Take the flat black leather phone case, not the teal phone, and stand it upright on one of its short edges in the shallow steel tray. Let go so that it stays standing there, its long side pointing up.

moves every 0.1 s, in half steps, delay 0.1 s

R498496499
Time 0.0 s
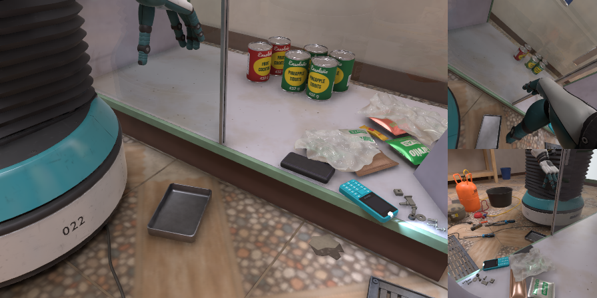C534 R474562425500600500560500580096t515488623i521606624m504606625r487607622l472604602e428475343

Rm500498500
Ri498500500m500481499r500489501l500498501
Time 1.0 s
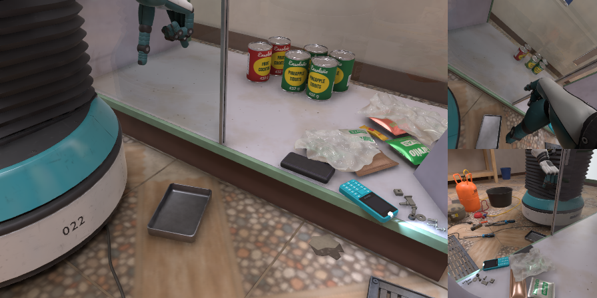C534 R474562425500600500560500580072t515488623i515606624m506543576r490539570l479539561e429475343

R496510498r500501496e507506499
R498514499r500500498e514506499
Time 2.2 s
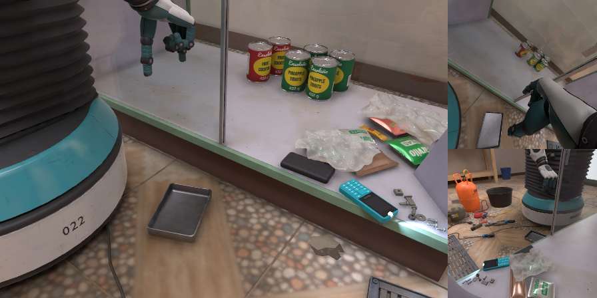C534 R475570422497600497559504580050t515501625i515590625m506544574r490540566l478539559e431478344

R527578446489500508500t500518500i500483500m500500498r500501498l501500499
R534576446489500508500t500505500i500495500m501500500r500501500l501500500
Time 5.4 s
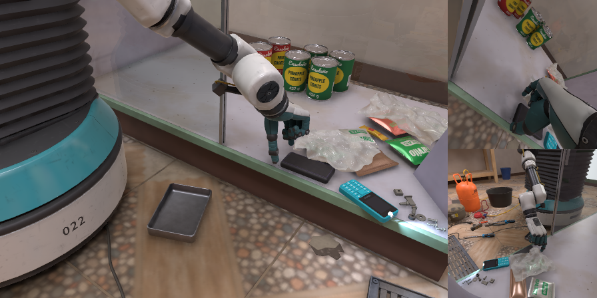C534 R536618422515598490556500583044t515506625i515587626m506544574r490540566l479539560e462514390

R500506500502500501500
hold
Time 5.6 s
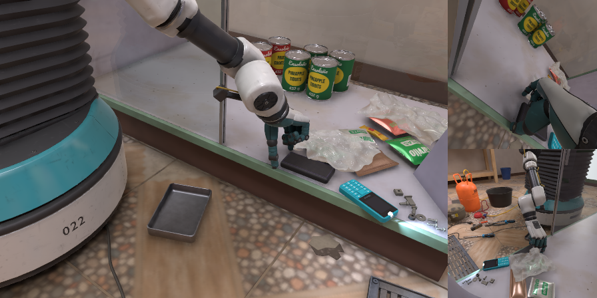C534 R536620422515598490556500583044t515506625i515587626m506544574r490540566l479539560e463513392

hold
Rt500504500i500496500l500500499
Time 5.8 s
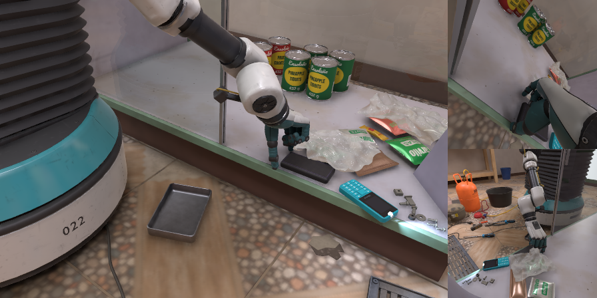C534 R536620422515598491556499583044t515506625i515587626m506544574r490540566l479539560e464513392

R498498499t501511500i501489500m500500497r500500497l500500497
R504496493t501517499i501483499
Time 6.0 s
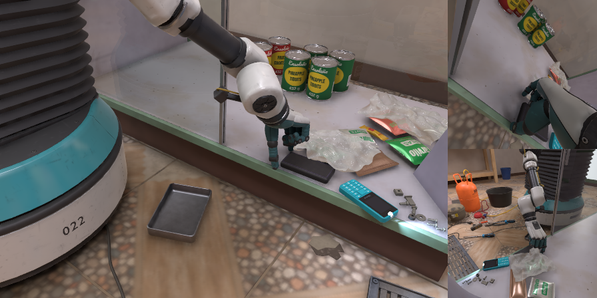C534 R537620422515598491556499583040t515509625i515584626m506544573r490540565l479539559e464513392

R508496486t501517498i501484498m500500497r500500497l501500497
R511496481t501515498i501486498m500500497r500500497l501501498
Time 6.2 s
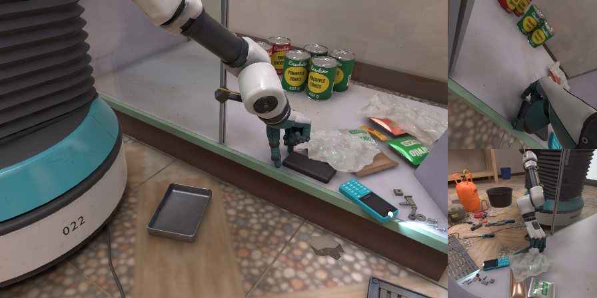C534 R537620420515598490556500583025t516517624i516572625m506544571r490540563l479539557e465513392

R511496483t499507499i500497500m500500497l501501498
R509494491t498506499i499500500m500500497r500500497l500500498
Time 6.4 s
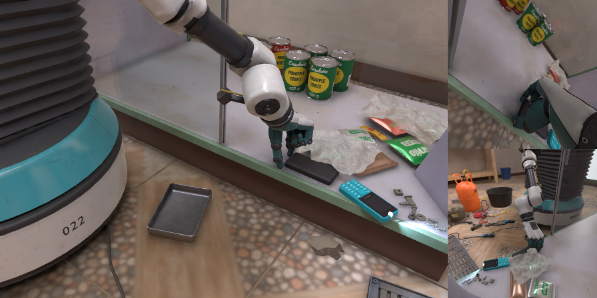C534 R539620418514598490556500583019t517521624i516567624m506544569r490540561l479540555e467512392

Rm500500497r500501498l500500498
R500490500m500500499l500500499
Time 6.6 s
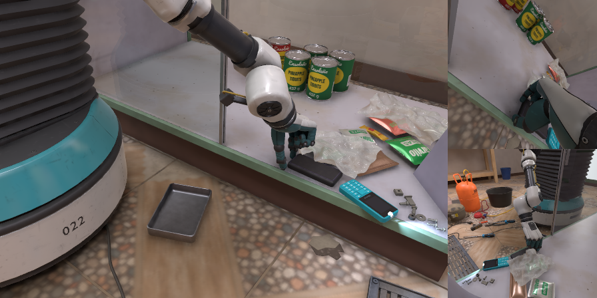C534 R539620418514598490556500583019t517521624i516568624m506544567r491541560l479540554e467512392

R498482499r499501500l500500501
R496468495502500501500t499506500i500497500m500500501r499500501
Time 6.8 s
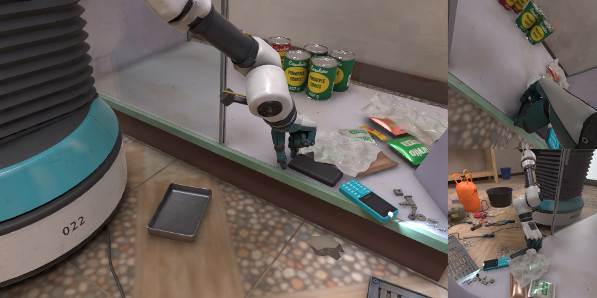C534 R539619418514598490556500583016t516524623i515568624m506544567r490541559l479540554e467512391

R494454494503500504500t500506500i501495500
R495442493502500505500t500500501i500500501m500500507r500499506l500499505
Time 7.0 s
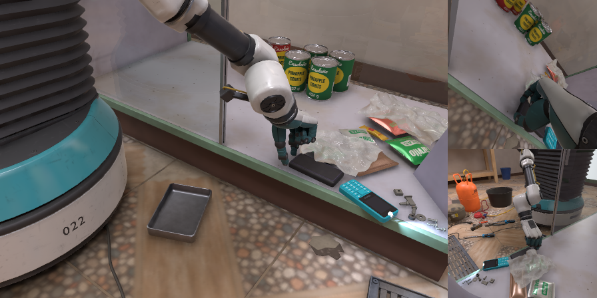C534 R539615417513599491556500583011t515528623i516566624m506544567r490541560l478540555e465510386

R496456495t499501501i499500501
R496478498502500501500t499502501i499499501
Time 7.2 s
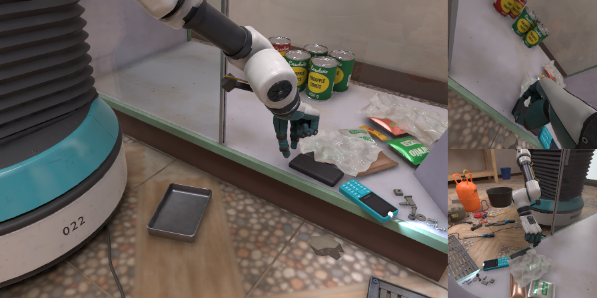C534 R539610416512599491556501583012t515527624i515567625m506543573r490540565l478539558e464508381

Ri500497500
Rt500505500i500495500
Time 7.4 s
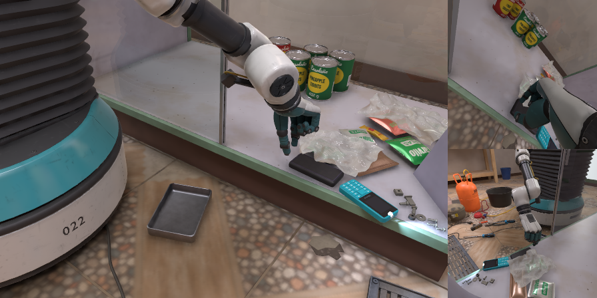C534 R539610416511599492556500583009t515530624i515564625m506544574r490540566l478539559e464508380

Rt500505500i500495500
Rt500505500i500496500
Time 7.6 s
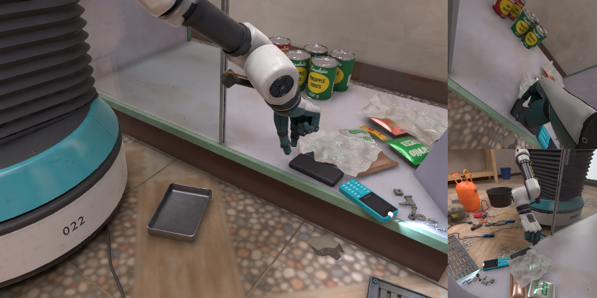C534 R539610416511599492556500583005t515533624i515562625m506544574r490540566l478539559e464508380

Rt500504500i500495500
Rt500504500i500495500
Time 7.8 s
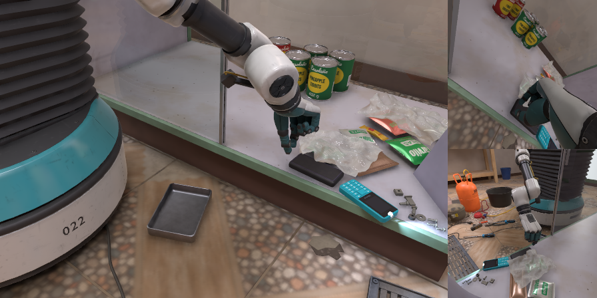C534 R539610416511599492556500583001t515535624i516559625m506544574r490540566l478539559e464508380

Rt500504500i501495500
Rt500505500i501495500
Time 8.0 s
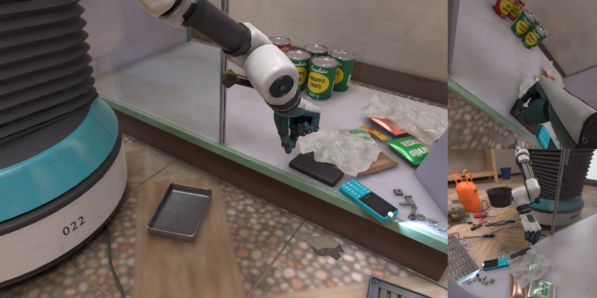C534 R539610416511599492556500583000t515538625i516555626m506544574r490540566l478539559e464508380

R498494499t500488500i499512500
R497494494t500475500i499525500
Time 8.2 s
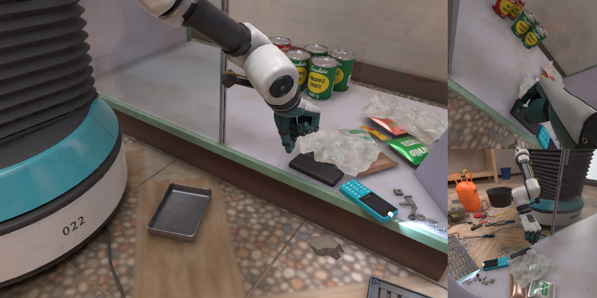C534 R539610416511599492556500583000t515537625i516557626m506544574r490540566l478539559e464508380

R495496488501502503500t500469500i499531500
R494496481504506505500
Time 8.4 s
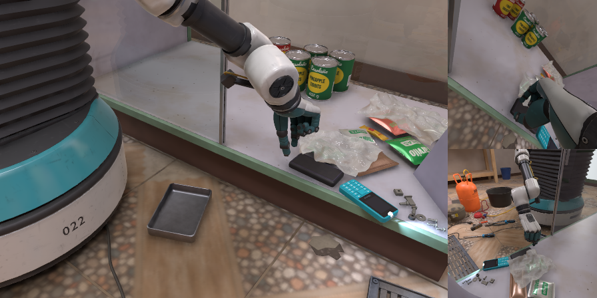C534 R538610415510599492557500582035t515513625i515583626m506544574r490540566l478539559e464507379

R495496479508508507500i500509499
R495496477509512509500
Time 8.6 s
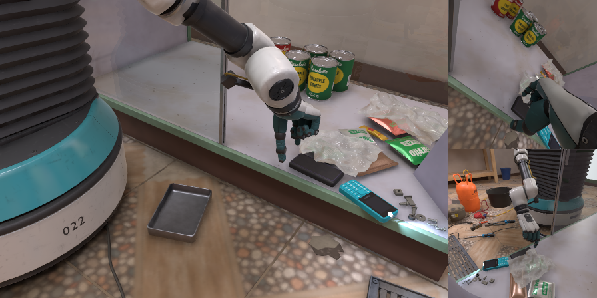C534 R538610412507600495560499580043t515507625i515587626m506544574r490540566l478539559e465506378

R495502479508512511500
R495506479508512511500
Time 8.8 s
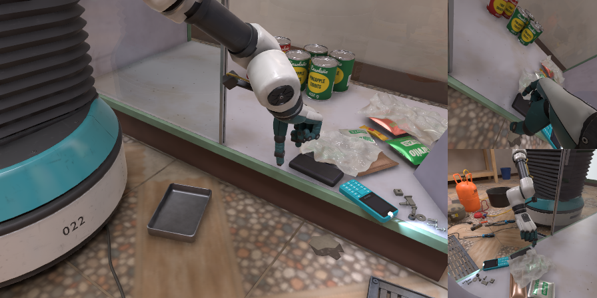C534 R537611411504600497563500578044t515506625i515587625m506544574r490540566l478539559e466505378

R496508486507508508500
R497508494
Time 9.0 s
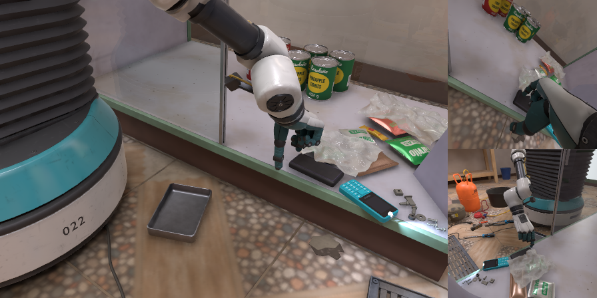C534 R537612409500600500566500576044t515506625i515587625m506544574r490540566l478539559e468505379

R498506499
R497504501
